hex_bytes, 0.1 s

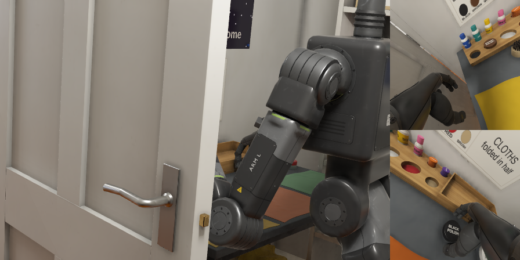R 218 504 1931, 0 100 0, -71 0 71, 72, tips 15 3 124, 24 91 126, 6 90 126, -10 40 66, -21 39 59. L -88 436 1460, 0 100 0, 85 0 -53, 57, tips 15 -11 124, 24 -83 125, 6 -83 126, -10 -40 66, -21 -39 60. Base. Camera 537, 2 20 98, 100 -8 0

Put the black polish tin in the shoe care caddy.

8017FB8088008008003EF800800800800800800800800800800800800800800800800800800800800800685800800800800800800800800800800800800800800800800800800
